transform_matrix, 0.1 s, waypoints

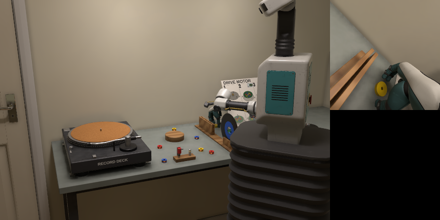R 426 -622 19, -11 -11 -99, 73 -69 0, 54, tips 15 12 125, 24 81 126, 7 81 126, -10 40 66, -21 39 59. Base. Camera -150 1325 716, 40 -87 -29, -91 -42 -1
matrix: 0.677 0.728 -0.109 0.426 0.719 -0.686 -0.115 -0.622 -0.158 -0.001 -0.987 0.019; gripper: 0.054; thumb: 0.015 0.012 0.125; index: 0.024 0.081 0.126; middle: 0.007 0.081 0.126; ring: -0.010 0.040 0.066; little: -0.021 0.039 0.059
base: 0.000 0.000 0.000

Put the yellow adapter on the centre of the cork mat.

matrix: 0.677 0.728 -0.109 0.426 0.719 -0.686 -0.110 -0.622 -0.155 -0.004 -0.988 0.016; gripper: 0.053; ring: -0.010 0.041 0.065
